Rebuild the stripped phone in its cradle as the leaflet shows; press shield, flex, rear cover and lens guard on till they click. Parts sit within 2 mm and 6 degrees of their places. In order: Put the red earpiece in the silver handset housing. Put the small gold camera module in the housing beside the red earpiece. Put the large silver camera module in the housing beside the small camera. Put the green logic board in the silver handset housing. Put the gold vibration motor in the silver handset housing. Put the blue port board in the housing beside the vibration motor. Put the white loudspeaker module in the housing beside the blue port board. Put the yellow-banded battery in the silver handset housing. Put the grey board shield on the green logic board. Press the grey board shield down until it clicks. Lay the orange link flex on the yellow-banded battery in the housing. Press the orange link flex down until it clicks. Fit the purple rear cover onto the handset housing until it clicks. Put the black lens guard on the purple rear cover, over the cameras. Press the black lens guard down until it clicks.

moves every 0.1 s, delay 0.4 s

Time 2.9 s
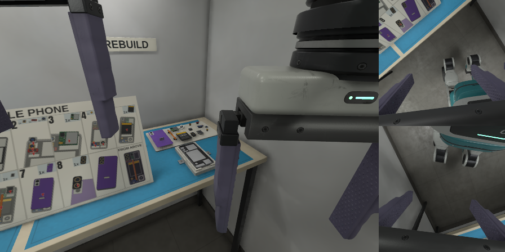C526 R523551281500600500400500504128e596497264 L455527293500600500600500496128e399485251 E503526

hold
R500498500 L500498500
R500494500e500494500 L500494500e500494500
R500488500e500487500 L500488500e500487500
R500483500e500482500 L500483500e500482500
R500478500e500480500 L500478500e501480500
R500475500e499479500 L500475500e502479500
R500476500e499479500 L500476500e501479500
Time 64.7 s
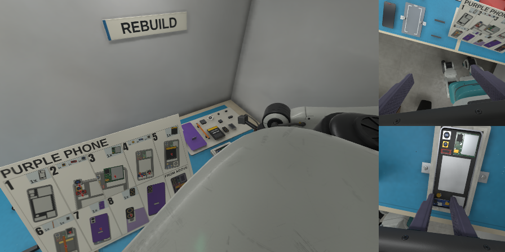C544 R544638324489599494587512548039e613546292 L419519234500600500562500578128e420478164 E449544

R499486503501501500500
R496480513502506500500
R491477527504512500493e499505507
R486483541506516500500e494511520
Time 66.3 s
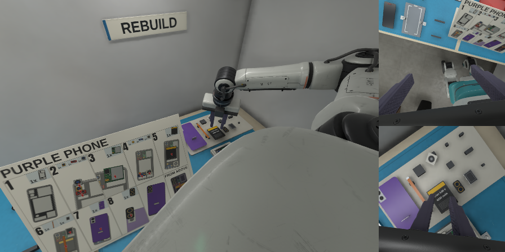C544 R525628381506596527595503470032e590544331 L419519234500600500562500578128e420478164 E449544

R496500514
R499501506
hold
hold
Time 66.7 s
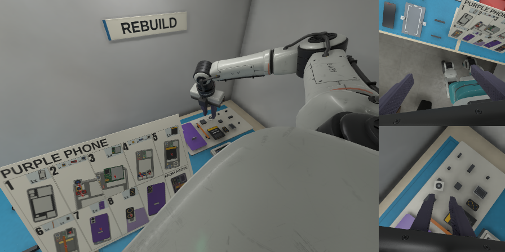C544 R519628398519593530585500448032e570539343 L419519234500600500562500578128e420478164 E449544

hold
hold
R502505501500500499500
R503511503
R504518506
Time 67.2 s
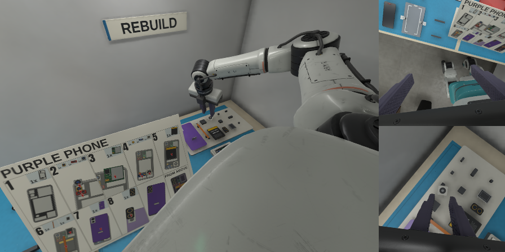C544 R519628400519593531585501447032e567539345 L419519234500600500562500578128e420478164 E449544

R504522507501500500500
R504521506
R504516505
R503511504
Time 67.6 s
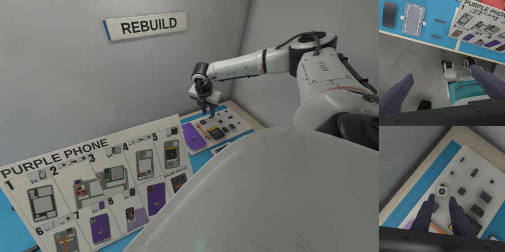C544 R520631401520593531585500447032e566539345 L419519234500600500562500578128e420478164 E449544

R501507503
hold
hold
hold
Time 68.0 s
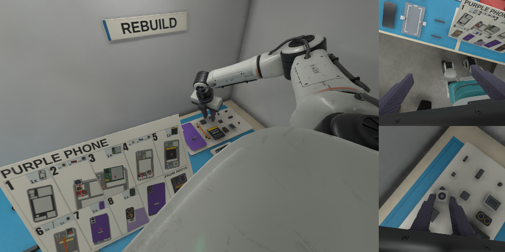C544 R521640404520593532585500447032e563541346 L419519234500600500562500578128e420478164 E449544

R500500500500500500492
hold
hold
hold
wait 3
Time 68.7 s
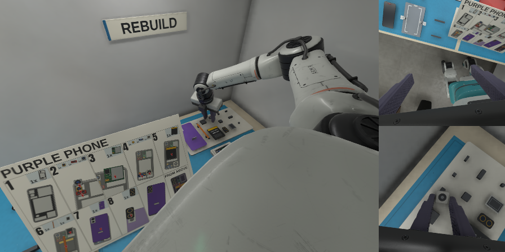C544 R522641405520593532585500447032e563542346 L419519234500600500562500578128e420478164 E449544

R500500500500500500497
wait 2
R500493500
R501485497
R505480485498503501500
R511480470496506501500
R516486456494508502500
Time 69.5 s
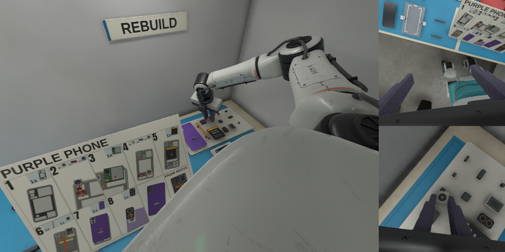C544 R522641405520593532585500447026e563542346 L419519234500600500562500578128e420478164 E449544

R520494447493510502500
R521498443492511503500
R521500442491512503500
R521501442491512504500
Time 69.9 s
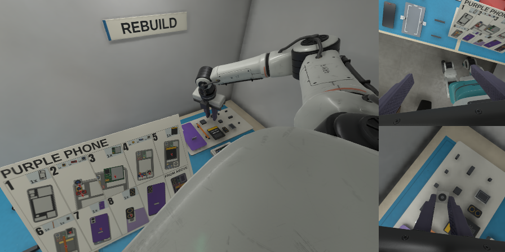C544 R524633398520594528582500443026e570541343 L419519234500600500562500578128e420478164 E449544

R522501442491512504500
R522500441491513505500e533508465
R521501442492513505500e532509461
R520502444492511505500e530507458
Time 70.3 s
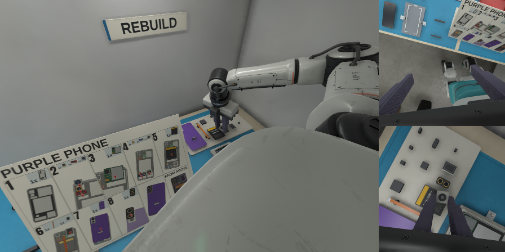C544 R534631371518597513571496430026e589543331 L419519234500600500562500578128e420478164 E449544

R519503448493510505500e526503457
R516505457494509504500e520501462
R512508467495507503500e513501471
R507511481497504502500
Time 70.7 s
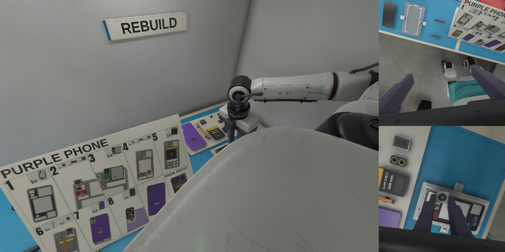C544 R542632349513599501559493420026e600546319 L419519234500600500562500578128e419478164 E449544

R503511492
R501507497
hold
hold
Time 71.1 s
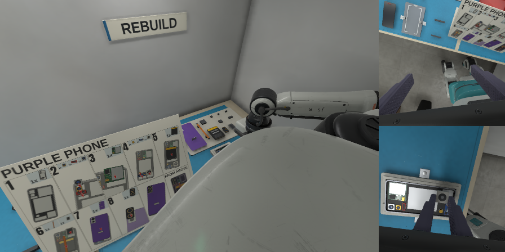C544 R549634330506599491548489413026e610547302 L419519234500600500562500578128e419478164 E449544

hold
hold
R500501501
R501503501
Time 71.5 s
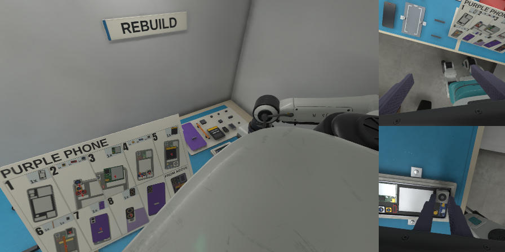C544 R550637327505599490547489413026e610547301 L419519234500600500562500578128e420478164 E449544

R500504500
R500504500
hold
R500501500
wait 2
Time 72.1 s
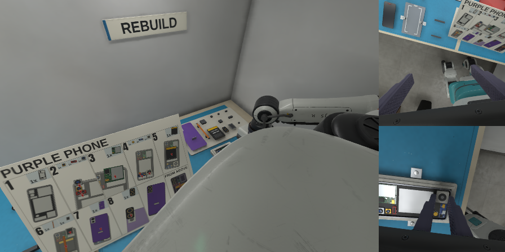C544 R550638327505599490547489413026e610546301 L419519234500600500562500578128e420478164 E449544

hold
R500500500500500500504
hold
hold
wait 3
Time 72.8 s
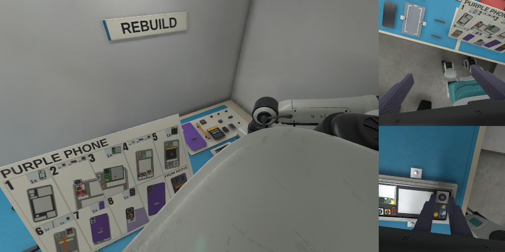C544 R550638327505599490547489413026e610546302 L419519234500600500562500578128e420478164 E449544

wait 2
R500493500
R499485503
R494476512e499503503
R488471523501500500540e495504513
R481478538502500501540e486503529
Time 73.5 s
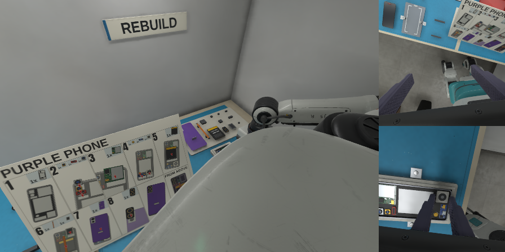C544 R550638327505599490547489413030e610546302 L419519234500600500562500578128e420478164 E449544

R476489550502500501540e479499541
R473496555502500501540e473497545
R473499555503500501540
R474500554504500502528
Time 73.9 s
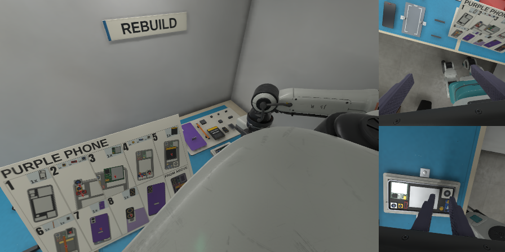C544 R548629333505599491547490413030e609547303 L419519234500600500562500578128e419478164 E449544

R475500550504500502500
R479500543504500501500
R484501534503500501500
R490501523503500501500
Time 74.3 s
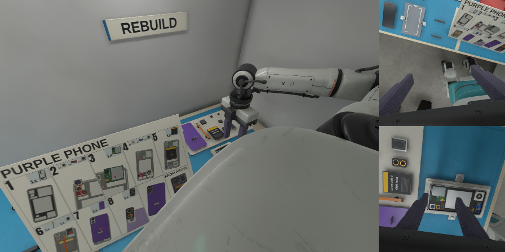C544 R536626355503600493548493412070e598546322 L419519234500600500562500578128e420478164 E449544

R493500514503500501500
R497500507502500501500
hold
R500500500
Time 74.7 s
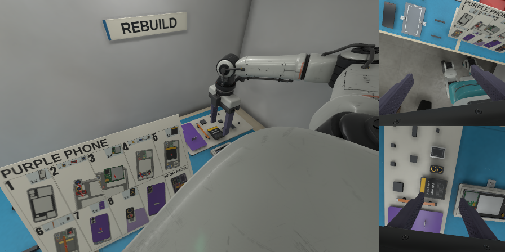C544 R527626374501600497548497412077e586542334 L419519234500600500562500578128e420478164 E449544

hold
hold
R500506500
R500512500
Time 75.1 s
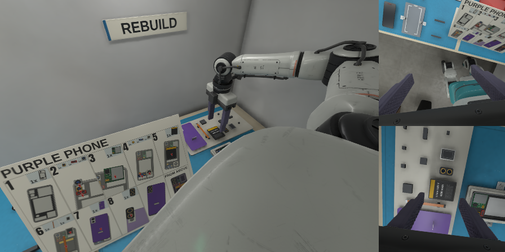C544 R525626378500600500548500412077e584542335 L419519234500600500562500578128e420478164 E449544

R501519500
R501524500
R500523500
R499518500
R500512500
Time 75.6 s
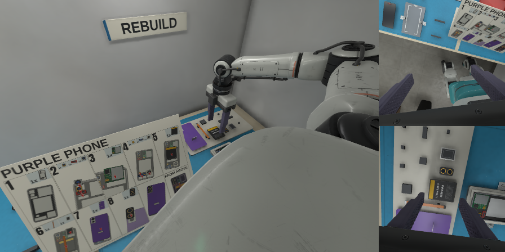C544 R525628378500600500548500412077e584542335 L419519234500600500562500578128e420478164 E449544

R500507500
hold
hold
hold
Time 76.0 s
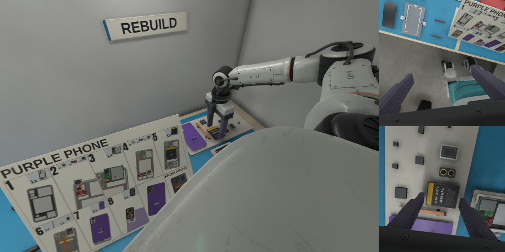C544 R525638378500600500548500412077e581542337 L419519234500600500562500578128e420478164 E449544

R500500500500500500492
hold
hold
hold
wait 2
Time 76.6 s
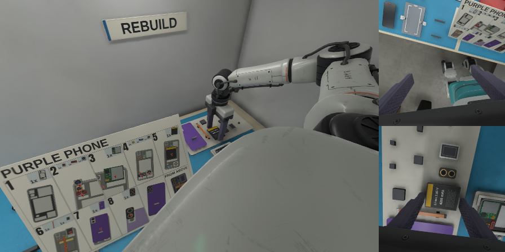C544 R525640378500600500548500412077e581542337 L419519234500600500562500578128e420478164 E449544

R500500500500500500497
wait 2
R500493499
R502486495
R506483482
R512483467499500501500
R516488454e535507468
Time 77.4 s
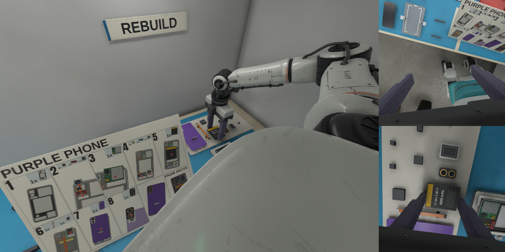C544 R525640378500600500548500412071e581542337 L419519234500600500562500578128e420478164 E449544

R519495446499500501500e536510463
R518500445499500502500e532510461
R518502448498500502500
R515506456
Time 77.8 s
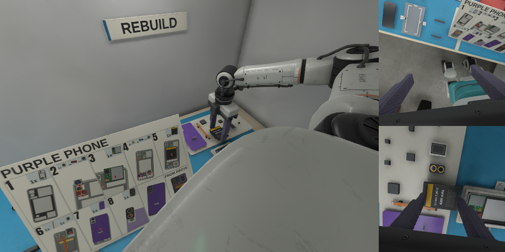C544 R528633370499600500548500412071e589543332 L419519234500600500562500578128e420478164 E449544

R511509467498500501500
R506510481498500501500
R503510492
R501507498
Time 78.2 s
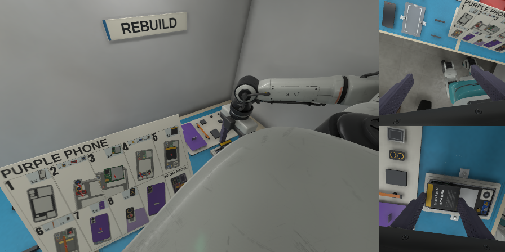C544 R536632347497600499548501412071e603546315 L419519234500600500562500578128e420478164 E449544

hold
R500500500
hold
R500500500500500501500
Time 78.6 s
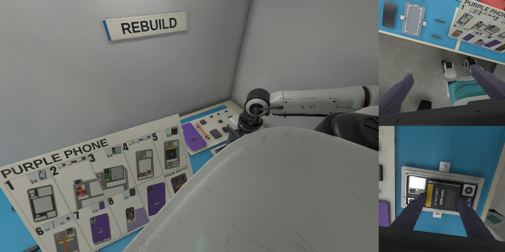C544 R539636338495600498548500412071e607546308 L419519234500600500562500578128e420478164 E449544

hold
hold
R500501500
R500503500
R500504500
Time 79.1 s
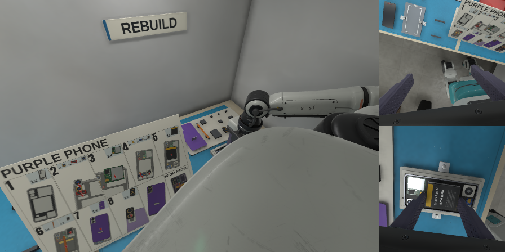C544 R539637337495600497548500412071e607546308 L419519234500600500562500578128e420478164 E449544

R500503500
R500502500
hold
hold
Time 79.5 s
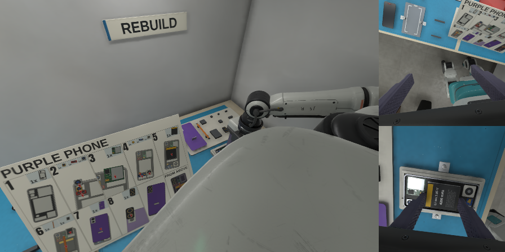C544 R539637337495600497548500412071e607546308 L419519234500600500562500578128e420478164 E449544

hold
hold
R500500500500500500504
hold
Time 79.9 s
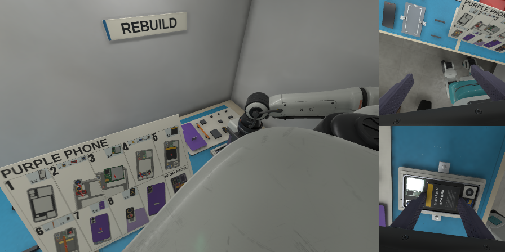C544 R539638337495600497548500412071e607546309 L419519234500600500562500578128e420478164 E449544

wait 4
R500494501e500503498
R500486503e502504495
R502477512e502502496
R505473524500500499467e498501503
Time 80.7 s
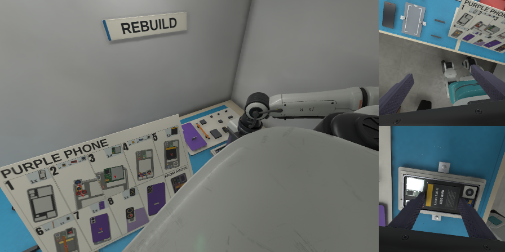C544 R539638337495600497548500412075e607546309 L419519234500600500562500578128e420478164 E449544

R507480540500500498500e493500514
R508489552e488500522
R509496557501500499500
R509498558502500499500
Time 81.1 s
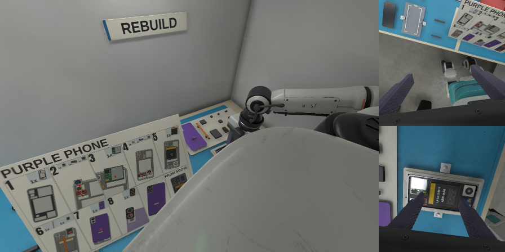C544 R540633340495600497548500412075e607546307 L419519234500600500562500578128e420478164 E449544

R509500556502500498500
R508501552
R507501544501500498500
R506501535502500498500
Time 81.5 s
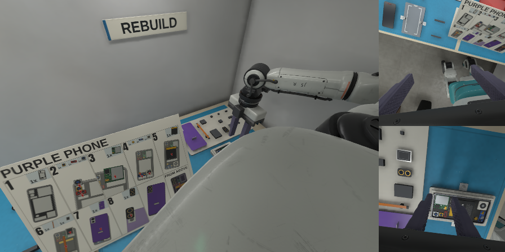C544 R543626361496600497548500412042e603546315 L419519234500600500562500578128e420478164 E449544

R505500524
R503500514
R502501507501500499500
hold
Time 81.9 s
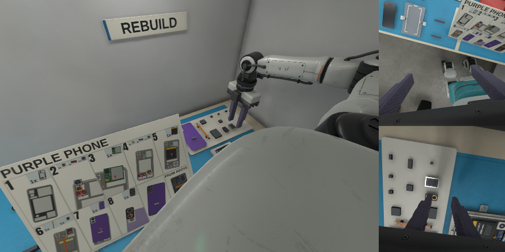C544 R546626383498600498548499412042e594544327 L419519234500600500562500578128e420478164 E449544

R500500500
hold
hold
hold
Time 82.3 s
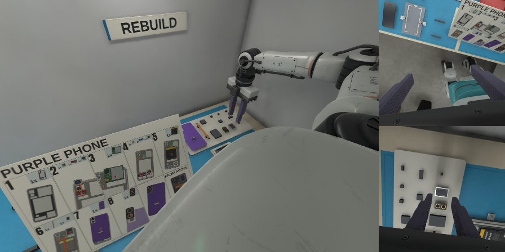C544 R547626390499600499548500412042e590543330 L419519234500600500562500578128e420478164 E449544

R500506500
R500512500
R501519500
R501524500
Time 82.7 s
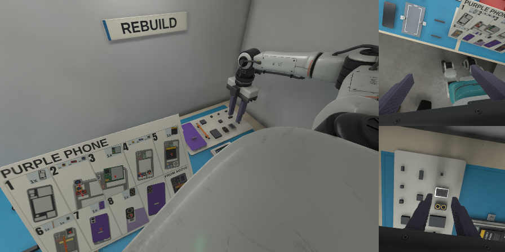C544 R547626390500600500548500412042e590543330 L419519234500600500562500578128e420478164 E449544

R500522500
R500517500
R500512500
R500508500
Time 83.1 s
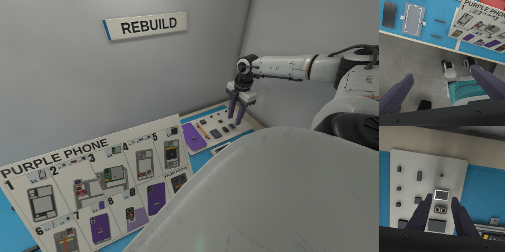C544 R548634390500600500548500412042e588543332 L419519234500600500562500578128e420478164 E449544

hold
hold
hold
R500500500500500500492
